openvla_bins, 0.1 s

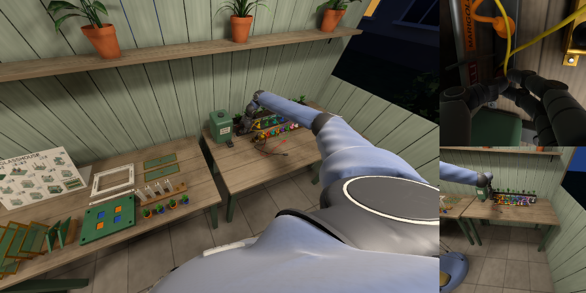R 196 -131 1226, -8 48 87, 35 83 -43, 0, tips 0 -18 173, 15 -1 175, -15 -6 174. Base. Camera 1734, 0 -66 -75

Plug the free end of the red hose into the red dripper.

128 124 123 128 128 128 0 128 128 128 128 128 128 128 128 128 128 128 128
